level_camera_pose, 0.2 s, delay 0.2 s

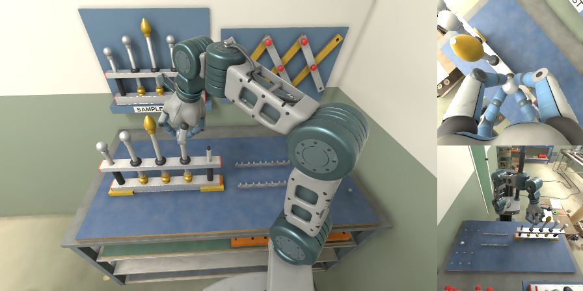R -116 385 470, -27 94 22, 96 24 12, 25, tips 0 -21 156, 22 0 156, 0 22 157, -21 0 156. Base. Head -4 43. Camera 683, 0 68 73, 100 0 0
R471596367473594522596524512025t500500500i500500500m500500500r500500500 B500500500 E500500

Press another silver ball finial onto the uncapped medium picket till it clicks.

R472591367474594522596524512032t500495500i505500500m500505501r495500500
